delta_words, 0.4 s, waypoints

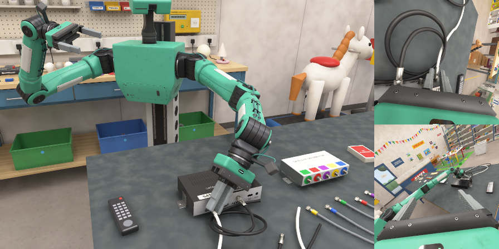R -331 114 955, 94 19 -29, -34 31 -89, 110. L 73 453 540, -48 74 -48, -72 -64 -27, 15. Camera 492, 1 40 92, 100 -1 0

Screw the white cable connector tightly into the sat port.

R right 1 tipaway 0 L left 4 tipaway 5 ccw 2 tipright 25 open 1
